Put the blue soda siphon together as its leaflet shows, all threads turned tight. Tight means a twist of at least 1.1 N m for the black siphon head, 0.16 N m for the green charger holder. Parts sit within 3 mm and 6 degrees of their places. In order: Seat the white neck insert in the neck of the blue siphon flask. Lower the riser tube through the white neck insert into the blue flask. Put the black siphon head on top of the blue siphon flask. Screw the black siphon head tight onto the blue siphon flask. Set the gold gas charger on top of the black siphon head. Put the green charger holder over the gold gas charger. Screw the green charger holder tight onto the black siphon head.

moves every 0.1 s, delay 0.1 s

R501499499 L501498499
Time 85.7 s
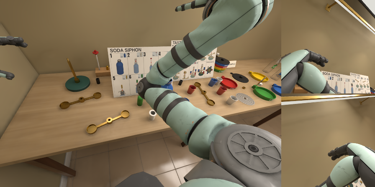C546 R540512364443524579577480561081t513490603i518589604m503590605e515571325 L434536306592523533526529408081t513510603i518411604m503411605e387588222 E468539

R501495498e493495495 L501495498e496492496
R502488497e481482487 L502488498e491477488
R502479496501500501500e477471480 L502480497501500501500e491464484
R502474496e478466478 L501474496e493459485
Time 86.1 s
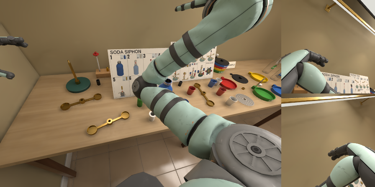C546 R540511365443523579576480561081t513490603i518589604m503590605e509569323 L433535307592523533525529408081t513510603i518411604m503411605e384586221 E468539

R501498497500500500500e505505504 L500501499500500499500
hold
hold
hold
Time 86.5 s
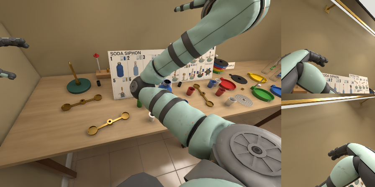C545 R540511365443523579577480561081t513490603i518589604m503590605e507567322 L433535307592523533526529408081t513510603i518411604m503411605e383585221 E468539

L501498498
hold
R501498498 Le509510510
Le519520519
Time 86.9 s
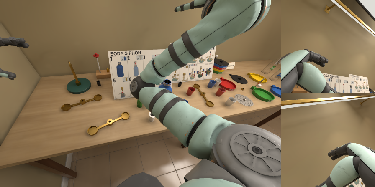C545 R540511365443523579576480561081t513490603i518589604m503590605e508567323 L433535307592523533526530408081t513510603i518411604m503411605e384585221 E468539

Le524523524
Le526521525
Le523516522
hold
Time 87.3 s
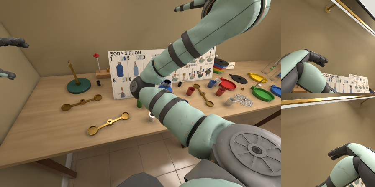C546 R540511365443523579577480561081t513490603i518589604m503590605e507567322 L433535307592522533526529408081t513510603i518411604m503411605e393594229 E468539

hold
hold
hold
hold
B501500498
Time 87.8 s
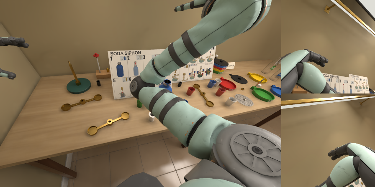C546 R540511365443523579577480561081t513490603i518589604m503590605e507567322 L433535307592523533526530408081t513510603i518411604m503411605e396596232 E468539

B503500491
B506499480
B510498469
B514498459
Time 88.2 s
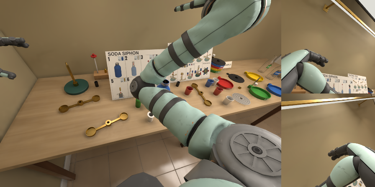C545 R540511365443523579576480561081t513490603i518589604m503590605e508567323 L433535307592522533526530408081t513510603i518411604m503411605e396596233 E468539

B517498449
B519497441
B521496435
B523496430
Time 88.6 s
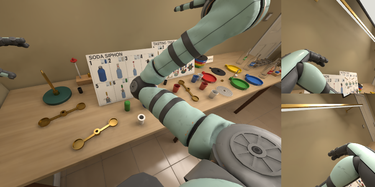C545 R540511365443523579576480561081t513490603i518589604m503590605e508567322 L433535307592522533526529408081t513510603i518411604m503411605e396596232 E468539

B524496426
B525495423
B525495423
B525495425
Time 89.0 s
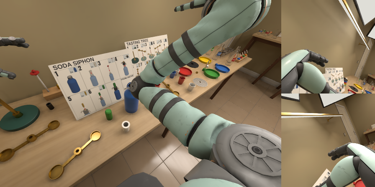C545 R540511365443523579576480561081t513490603i518589604m503590605e510567324 L433535307592522533526530408081t513510603i518411604m503411605e396596237 E468539

B524496428
B522496433
B520497438
B518497446
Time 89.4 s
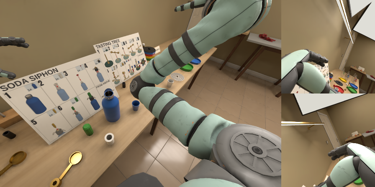C546 R540511365443523579576480561081t513490603i518589604m503590605e508567322 L433535307592523533526529408081t513510603i518411604m503411605e396595232 E468539

B515498454
B511498464
B508499474
B505499486
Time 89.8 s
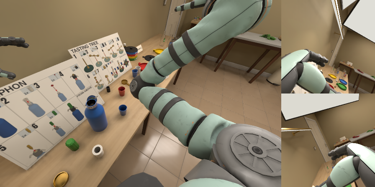C546 R540511365443523579576480561081t513490603i518589604m503590605e509567322 L433535307592523533526529408081t513510603i518411604m503411605e396595233 E468539

hold
hold
B500500500
R501494498e492493493 L501494498e490489491
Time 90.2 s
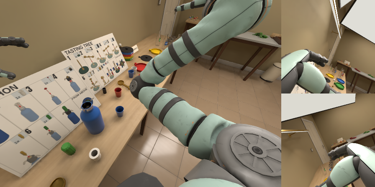C546 R540511365443523579576480561081t513490603i518589604m503590605e507567322 L433535307592523533526529408081t513510603i518411604m503411605e396595231 E468539

R502486498e481477484 L502486499e479471479
R501478496501500500500e480467479 L501478497e478458474
R501473496e482464478 L500473496501500500500e482453477
R502474497e487466480 L501474498e488457482
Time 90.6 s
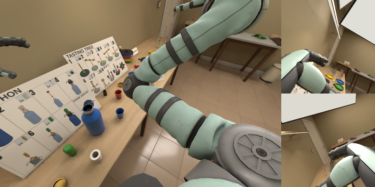C545 R539510366442523579576480562081t513490603i518589604m503590605e500560318 L433534308592523533526530408081t513510603i518411604m503411605e388587225 E468539

R501479499e491473483 L501479500e494464487
R501481502e493476485 L501481501e496467489
R501482503e493475485 L500481502e496468490
R500484501e493476484 L500483501e498470491
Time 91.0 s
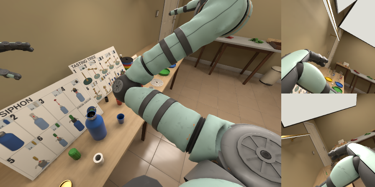C543 R536510371442522579576480562081t513490603i518589604m503590605e492557315 L430534312592522533526530408081t513510603i518411604m503411605e380581224 E468539

R500490500499500500500e493482484 L500490500e499477490
Re494490489 L500497499499500500500e499487494
R501500500
hold
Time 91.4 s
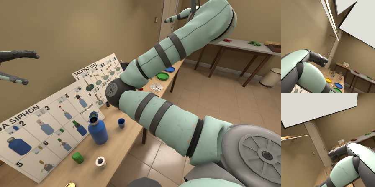C542 R534514374442523578576480562081t513490603i518589604m503590605e487556312 L428538315592522533526530408081t513510603i518411604m503411605e378579222 E468539

hold
hold
L504503497500500501500t500495501i500505501m500505500
R502497497 L507511496t500490501i500510501m500511500
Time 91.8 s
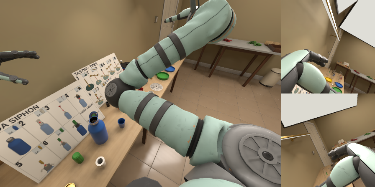C542 R534514374442523578576480562081t513490603i518589604m503590605e487555311 L427538316592522533526529408081t513510603i518411604m503411605e378579222 E468539

L511526494498500503500t500492501m500512500
L514540493496500505500t500494500m500505500
L516550493494500506500t500496500i500503500m500504500
L516555493492500507500t500486501i500509501m500504500
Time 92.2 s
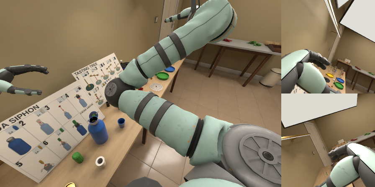C542 R534514374442523578576480562081t513490603i518589604m503590605e487555312 L431550314591527532525528407067t513501605i518421605m503422605e379584218 E468539

L514557493492500509500t500498500i500502500m500502500
L512557492491501509500t500486500i500509500m500505500
L510557490491501509500t500505499i500497499m500499500e507516488
L508558488492500509500
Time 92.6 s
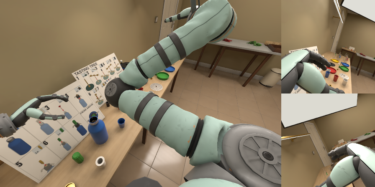C542 R534514374442523578576480562081t513490603i518589604m503590605e487555312 L437573311587540529523520405056t513494605i518426606m504424605e381590211 E468539

L508558486493500508500
L507558484493500507500
L507557482493500507500
L507556482494500506500
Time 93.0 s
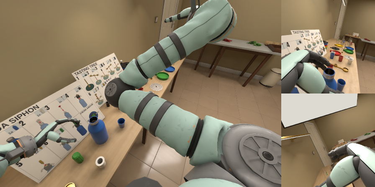C542 R534514374442523578576480562081t513490603i518589604m503590605e487555312 L440604304581554523520510403061t513498604i518424605m504423605e385598204 E468539

L508556482495500506500e516520483
L510555481495500506500e518520484
L513549484495500505500e517518488
L514540489496500504500e517516494
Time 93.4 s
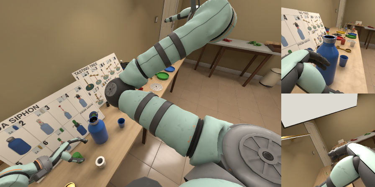C542 R534513374442523578576480562081t513490603i518589604m503590605e487555312 L443630296576563518520504402062t513498604i518424605m504423605e392607195 E468539

L512526494497501503500e513512498
L509513498e508507501
L505504500e503504502
Le500501501
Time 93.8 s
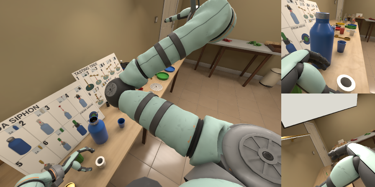C542 R534514374442523578576480562081t513490603i518589604m503590605e487555312 L448643293574566514519500402062t513498604i518424605m504423605e398612194 E468539

hold
hold
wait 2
L501498499
L501497499
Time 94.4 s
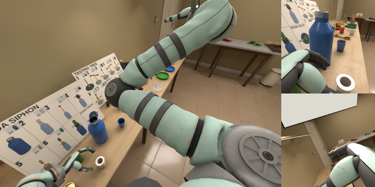C542 R534513374442523578576480562081t513490603i518589604m503590605e487555312 L448643293574566514519500402062t513498604i518424605m504423605e398612194 E468539

R501499499
hold
hold
L503501499t500496500i500504500m500503500
L506505499t500493501i500505501m500502500
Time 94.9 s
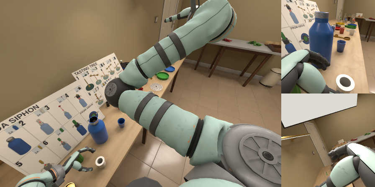C542 R534513374442523578576480562081t513490603i518589604m503590605e487555312 L448643293574566514519500402062t513498604i518424605m504423605e398612194 E468539

L511511499t501475498i500516500m500508499
L515515500500500501500t500498500i500502500m500503500
L516514500t501483497i500511498m500508499
L514511501t500510500i500494500m500499500
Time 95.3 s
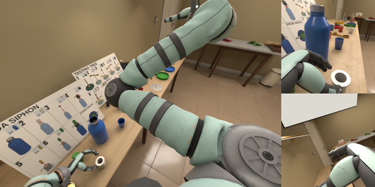C542 R534513374442523578576480562081t513490603i518589604m503590605e487555312 L452648293573567514519500402039t513483604i518434605m504429605e402616194 E468539

L509506501
L505503500
L503501500
hold
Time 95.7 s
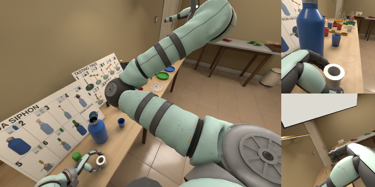C542 R534513374442523578576480562081t513490603i518589604m503590605e487555312 L456652294573567514519500402049t513491604i518429605m504429605e405618195 E468539

hold
L501498501t500496500i500502500m500503500
L502498502t500494500i500504500m500505500
L502499502i500504500
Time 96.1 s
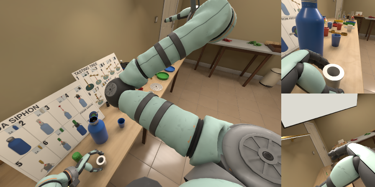C542 R534513374442523578576480562081t513490603i518589604m503590605e487555312 L457652294573567514519500402049t513491604i518429605m504430605e406619195 E468539

L502499501i500505500m500504500
Lt500488499i500508499m500504500
L501498500t500499500i500502500m500501500
Lt500488498i500508498m500504499
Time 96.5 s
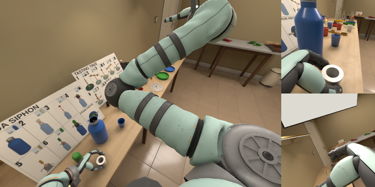C542 R534513374442523578576480562081t513490603i518589604m503590605e487555312 L457652295573567514519500402034t513483604i518437605m504435605e406619196 E468539

Lt500505500i500498500m500500501
Lt500500501i500502501m500502501
Lt500504501i500498501m500504501
Lm500505500
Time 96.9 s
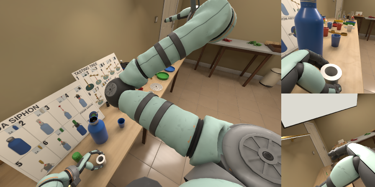C542 R534513374442523578576480562081t513490603i518589604m503590605e487555312 L457652295573567514519500402033t513483604i518437605m504436606e406619196 E468539

Lm500506500
Lm500506500
Lm500503500
Lt500491499i500506499m500501499
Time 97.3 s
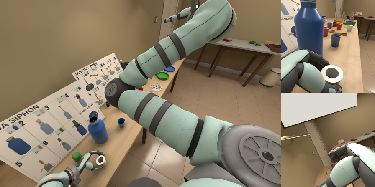C542 R534513374442523578576480562081t513490603i518589604m503590605e487555312 L457652295573567514519500402033t513485605i518437606m504442606e406619196 E468539

Lt501482496i500511498m500503498
Lt501477494i499514497m500506497
Lt501482495m500509497
Lt501482495i499511497m500511497
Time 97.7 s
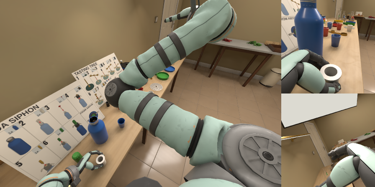C542 R534513374442523578576480562081t513490603i518589604m503590605e487555312 L457652295573567514519500402026t513480604i518442605m503440605e406619196 E468539

hold
Lt501481495
R502498500
R504497503497499499500 L501496499
R508496507494498499500e510490513 L500491500
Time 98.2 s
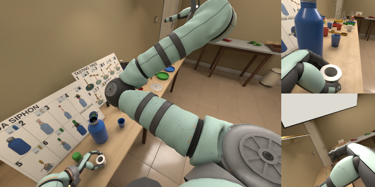C542 R534513374442523578576480562081t513490603i518589604m503590605e487555312 L457652295573567514519500402026t513480604i517443605m503441606e406619196 E468539

R517492517492498498500e520484523 L500482502
R527490529491497498500e528475528 L499474505499499500500
R536487538491497498500 L495463513
R542485544491497497500 L492454520500499500500
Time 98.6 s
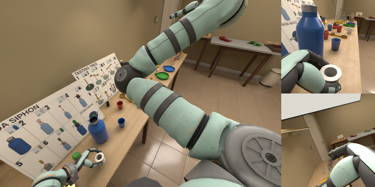C542 R540511382440534573573486567081t513490603i518589604m503590605e496547321 L457645296573567514519500402026t513480604i517443605m503441606e405618197 E468539

R546487546491497497500 L491448521
R545490542492498498500 L492443521500499500500
R530498526491498497500 L493443525t500481495
R513505510490497496500 L492447530
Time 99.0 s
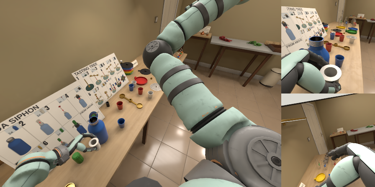C542 R559507402438546564569493572081t513490603i518589604m503590605e517533332 L452623305572567515521499402026t513480604i517443605m503441606e397611209 E468539

R500503505493498497500 L489456534501499500500
R495498506 L488465536
R496497503499500500500 L490476532e502485532
L492487526
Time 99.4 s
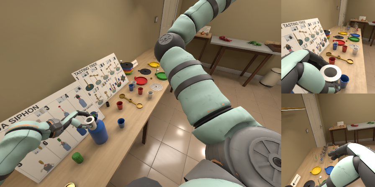C542 R561509406438555556566498575081t513490603i518589604m503590605e523530334 L448604321572567516522500402026t513481604i517443605m503441606e392600228 E468539

L496496515
L499501505500499500500
L499502500
R499497498
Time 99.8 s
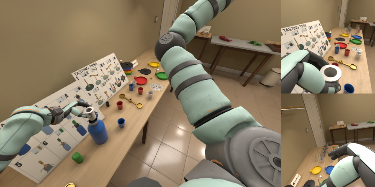C542 R561509406438556556566499575081t513490603i518589604m503590605e523530333 L446601329572567516522499402026t513481604i517443605m503441606e393598234 E468539

L500499499
hold
hold
Lt499481494m501510496
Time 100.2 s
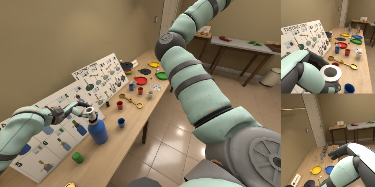C542 R561509406438556556566499575081t513490603i518589604m503590605e523530334 L446602329572567516522500403026t513481604i517443605m503441606e393598234 E468539

R501497497 L500498498
R501496496 L499498497
hold
hold
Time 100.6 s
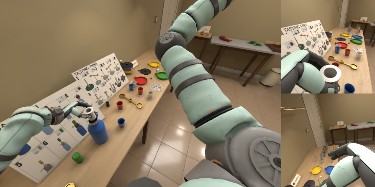C542 R561508406438556556566499575081t513490603i518589604m503590605e523529334 L446601329572567516523500403026t511481604i517443604m503441606e393598234 E468539

hold
L501500498501500501500
L502501498t502481495i500509498
L502504498502500502500
L502507497503500503500
